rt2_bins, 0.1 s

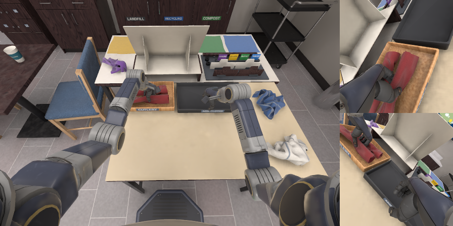R 558 -194 108, 0 0 -100, 97 25 0, 36, tips 15 22 124, 21 72 125, 4 72 126, -12 73 122, -28 75 109. L 654 116 31, -16 16 -97, -86 47 21, 0, tips 17 -39 123, 21 -55 125, 4 -54 124, -13 -52 123, -28 -52 110. Base. Head 0 56. Camera 106 -1 706, 56 0 -83, 0 -100 0

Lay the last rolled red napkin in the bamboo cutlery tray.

0 128 128 128 128 128 128 161 128 128 128 128 128 128 128 128 128 128 128 128 128 128 128 130 128 128 128 124 128 255 128 128 128 128 128 128 128 128 128 128 128 128 128 128 128 128 128 128 128 128
